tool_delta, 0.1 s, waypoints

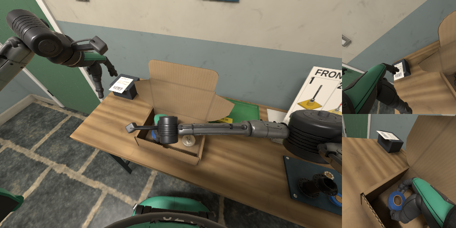R -61 486 278, -16 99 -2, -6 1 100, 50, tips 15 13 124, 24 78 125, 6 79 125, -10 42 56, -22 42 51. L -227 289 366, 0 100 0, -8 0 -100, 96, tips 15 12 123, 23 -106 124, 6 -106 125, -10 -40 67, -22 -39 60. Base. Head 5 45. Camera 508, -1 79 62, 100 1 0

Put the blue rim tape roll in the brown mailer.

R500500498499501501501t500499500i500501500m500501500r500500500l501499501 L500500500t500500500i500500500m500500500r500500501l500500501 B500500500 E502497
